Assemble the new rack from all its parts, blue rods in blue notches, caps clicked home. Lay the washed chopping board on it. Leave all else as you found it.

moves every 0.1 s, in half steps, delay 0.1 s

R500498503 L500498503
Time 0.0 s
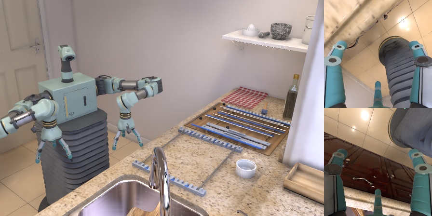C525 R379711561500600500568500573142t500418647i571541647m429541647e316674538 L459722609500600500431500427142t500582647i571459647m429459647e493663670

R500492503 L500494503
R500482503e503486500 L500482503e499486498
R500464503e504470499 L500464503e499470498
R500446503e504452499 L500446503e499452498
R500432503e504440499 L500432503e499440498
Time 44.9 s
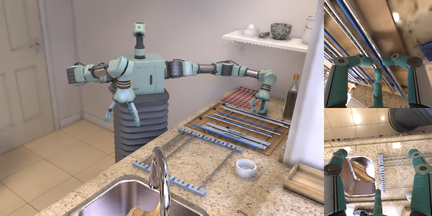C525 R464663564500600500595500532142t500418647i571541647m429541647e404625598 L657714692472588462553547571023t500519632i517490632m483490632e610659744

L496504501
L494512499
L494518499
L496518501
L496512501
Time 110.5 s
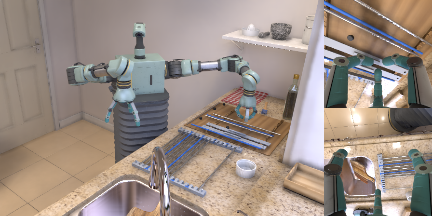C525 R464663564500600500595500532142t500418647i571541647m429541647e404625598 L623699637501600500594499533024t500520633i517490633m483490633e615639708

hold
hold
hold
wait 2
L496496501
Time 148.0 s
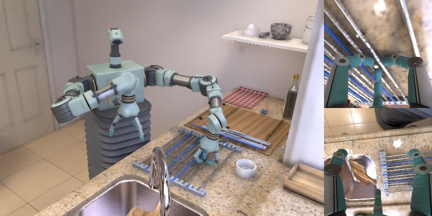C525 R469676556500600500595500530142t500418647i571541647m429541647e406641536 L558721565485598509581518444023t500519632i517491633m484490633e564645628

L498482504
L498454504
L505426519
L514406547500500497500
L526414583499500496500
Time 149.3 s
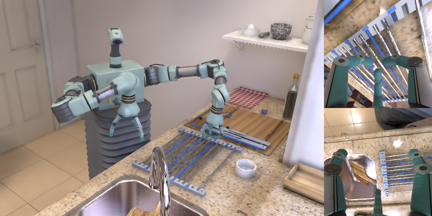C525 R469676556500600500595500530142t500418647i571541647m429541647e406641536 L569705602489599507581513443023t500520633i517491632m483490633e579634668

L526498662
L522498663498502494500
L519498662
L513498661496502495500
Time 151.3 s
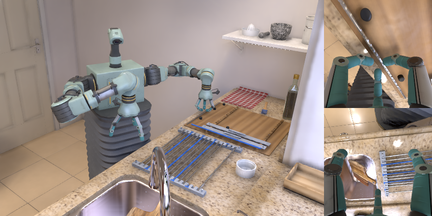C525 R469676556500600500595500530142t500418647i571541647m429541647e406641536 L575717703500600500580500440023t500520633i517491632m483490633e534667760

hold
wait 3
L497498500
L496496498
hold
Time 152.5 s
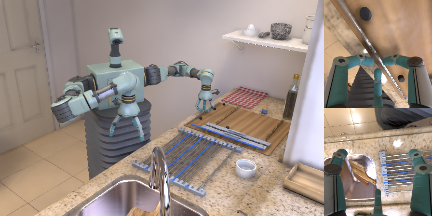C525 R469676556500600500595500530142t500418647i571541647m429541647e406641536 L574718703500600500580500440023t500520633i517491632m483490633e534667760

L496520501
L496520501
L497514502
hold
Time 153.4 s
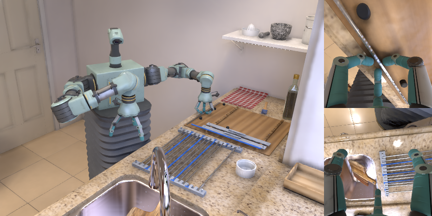C525 R469676556500600500595500530142t500418647i571541647m429541647e406641536 L574721703500600500580500440023t500520633i517491632m483490633e533670759

Lm504503500
Lt500496500i496502500m504502500
Lt500496500i496502500m504502500
Lt500501500i496502500m505502500
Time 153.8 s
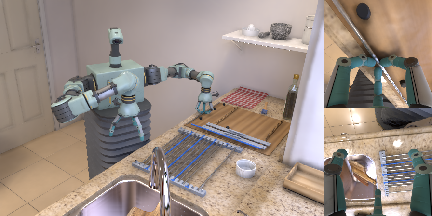C525 R469676556500600500595500530142t500418647i571541647m429541647e406641536 L574721703500600500580500440012t500513633i513493632m488493633e533670759

Li496503500m505503500
Li496503500m505503499
Li496503500m505504499
Li496503500
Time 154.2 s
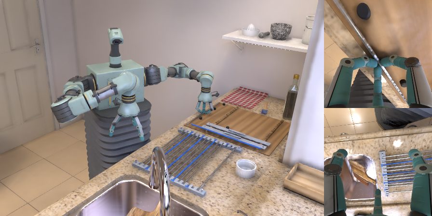C525 R469676556500600500595500530142t500418647i571541647m429541647e406641536 L574721703500600500580500440007t500515633i508495633m493495633e533670760

Li497502499m501502499
Lt500497498i497502497m503502497
Lt500494497i495503495m505503495
Lt500493496i493504494m507504494
L497482500
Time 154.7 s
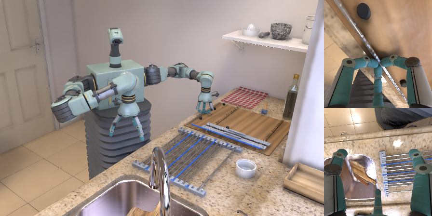C525 R469676556500600500595500530142t500418647i571541647m429541647e406641536 L574721703500600500580500440005t500515633i507496633m494496633e533670760

L497458500m508504494
L497428487t500496498i495503496m505503496e525472490
L496406462
L494408426
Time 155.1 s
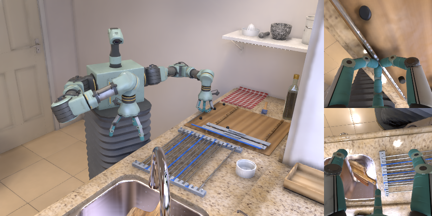C525 R469676556500600500595500530142t500418647i571541647m429541647e406641536 L574717702500600500580500440004t500514632i507496633m494496633e534668760

L490432392
L487462366499500498500e611486412
L488482353497498500500
L487492349
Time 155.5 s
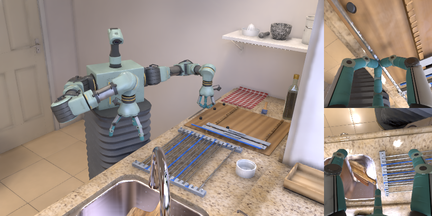C525 R469676556500600500595500530142t500418647i571541647m429541647e406641536 L574706689500600500580500440004t500514632i507496633m493496633e546663752

L488494347
L487496346499498498500
L487496346
L486496344498498497500
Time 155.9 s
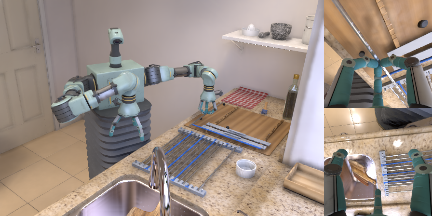C525 R469676556500600500595500530142t500418647i571541647m429541647e406641536 L573706666501600500581499441004t500514632i507496633m493496633e563659735

L484496345
L486496347
L486496347497498500500e546436343
L487496346
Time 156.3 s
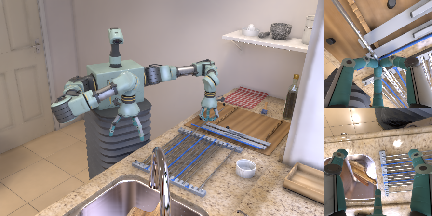C525 R469676556500600500595500530142t500418647i571541647m429541647e406641536 L572706643502600500581498441004t500514632i507496633m493496633e575648714

L487496346
L486496344498498497500
L486496344
L486498344
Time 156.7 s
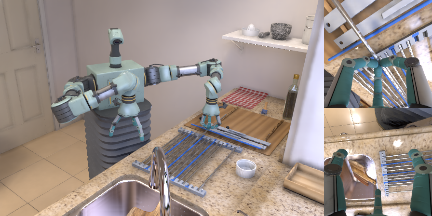C525 R469676556500600500595500530142t500418647i571541647m429541647e406641536 L571706620502600499581498442004t500514632i507496633m493496633e580641690

L486498347
L486498347496498498500
L486496347
L487496346
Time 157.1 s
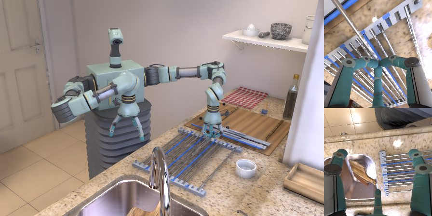C525 R469676556500600500595500530142t500418647i571541647m429541647e406641536 L570706596503600499582497443004t500514632i507496633m493496633e579638667

L487496346
L487506349
L486520354498498497500
L488542380
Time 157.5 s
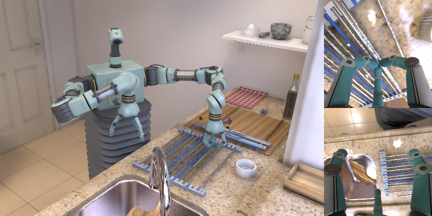C525 R469676556500600500595500530142t500418647i571541647m429541647e406641536 L569706573503600498582496443004t500514632i507496633m493496633e573638645

L492560420
L495558461
L497542487
hold
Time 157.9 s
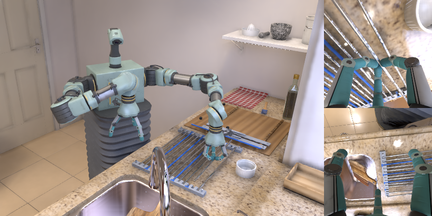C525 R469677556500600500595500530142t500418647i571541647m429541647e406641536 L568713558504600498583495444004t500514632i507496633m493496633e565644630

hold
hold
hold
L496502501500504500500
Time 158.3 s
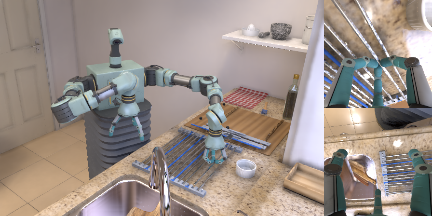C525 R469676556500600500595500530142t500418647i571541647m429541647e406641536 L568716557504600497583495444004t500514632i507496633m493496633e565646629

L494508499
L494512499500506500500
L496512501
L498510504
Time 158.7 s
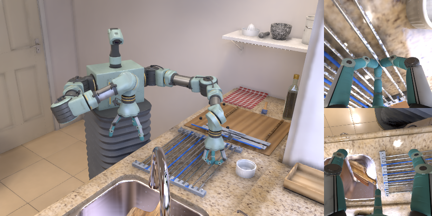C525 R469676556500600500595500530142t500418647i571541647m429541647e406641536 L567717557504600497582495442004t500514632i507496633m493496633e565646629

L500506507
L503504508
L502504506502500499500
L500504503
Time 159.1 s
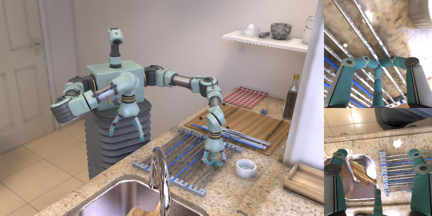C525 R469676556500600500595500530142t500418647i571541647m429541647e406641536 L568719557504600497581495442004t500514632i507496633m493496633e565647629

L497504502
L497502502502500499500
hold
L498500501
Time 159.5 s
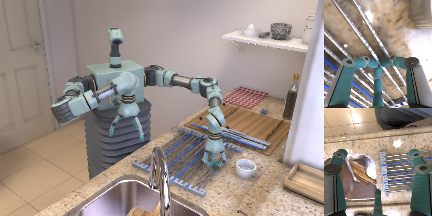C525 R469676556500600500595500530142t500418647i571541647m429541647e406641536 L568720557505600498581495442004t500514632i507496633m493496633e565648628

hold
hold
hold
Li496503497m505503497
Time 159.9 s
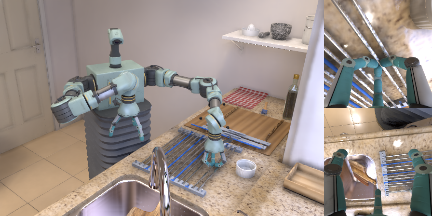C525 R469676556500600500595500530142t500418647i571541647m429541647e406641536 L568720557505600498581495442004t500514632i507496633m493496633e565648628

Lt500498499i499501498m501501498
Lt500502499i505497499m495497499
Lt500505500i509495500m490495500
Lt500505500i510495500m489495500
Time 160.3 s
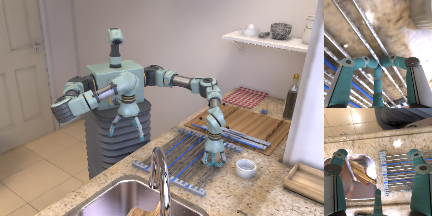C525 R469676556500600500595500530142t500418647i571541647m429541647e406641536 L568720557505600498581495442008t500515632i509494632m492495632e565648628

Li507497501m492496501
Lm497498500
hold
L498492504
L498472504
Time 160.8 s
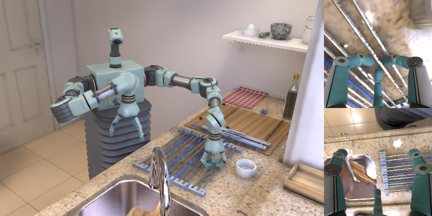C525 R469676556500600500595500530142t500418647i571541647m429541647e406641536 L568720557505600498581495441023t500519632i517490633m483490632e564648628

L499444506502502499500
L505422519504512499500
L512412539508522501500
L518428557514534502500
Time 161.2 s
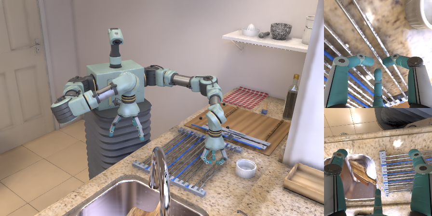C525 R469676556500600500595500530142t500418647i571541647m429541647e406641536 L568715558505600499580495440023t500520632i517490633m483490632e565644629

L524450567518542504500
L528472572518548504500
L529486574519550505500
L529494576518550504500
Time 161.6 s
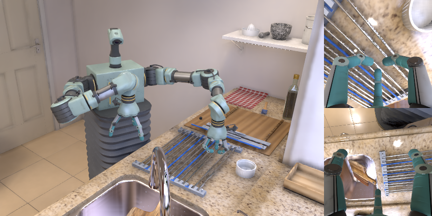C525 R469676556500600500595500530142t500418647i571541647m429541647e406641536 L571706566504600505567501426023t500520632i517490633m483490632e567637634

L529496576520550503500
L527496578520550503500
L527496575520550503500
L526498576521550504500
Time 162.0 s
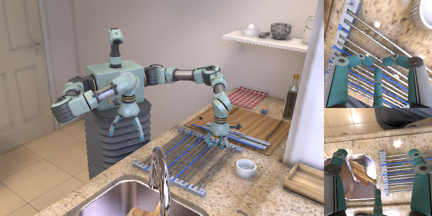C525 R469676556500600500595500530142t500418647i571541647m429541647e406641536 L576706578505599514546510412023t500520632i517490633m483490632e570635640

L527498575520550503500
L526498576520548503500
L526496576520548503500
L526498576520548503500
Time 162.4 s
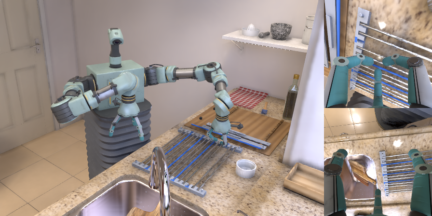C525 R469676556500600500595500530142t500418647i571541647m429541647e406641536 L580706589508597522522520404023t500520632i517490633m483490632e572632645

L527498575520550503500
L526498576521550504500
L526498576521550504500
L526498576521550504500e513500540
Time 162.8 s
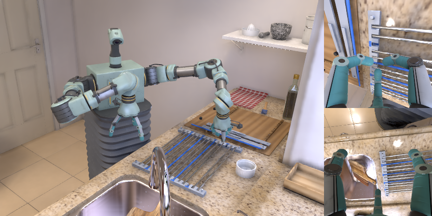C525 R469676556500600500595500530142t500418647i571541647m429541647e406641536 L584706600513595529497529404023t500520632i517490633m483490632e573629652

L526498576520550503500e515506546
L526498576518550504500e518512549
L526500576518550504500e517514552
L526506576520548503500e516518551
